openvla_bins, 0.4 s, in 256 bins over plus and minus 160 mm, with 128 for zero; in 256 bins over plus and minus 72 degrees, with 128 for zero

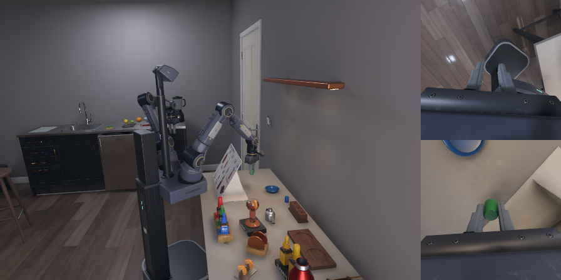R 288 217 1776, 4 96 26, -69 22 -69, 23. L -314 -67 2137, 4 96 26, 91 7 -41, 25. Base. Camera 808, -4 -96 -26

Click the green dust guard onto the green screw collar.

131 125 56 128 131 129 0 128 128 128 128 128 128 58 128 128 128
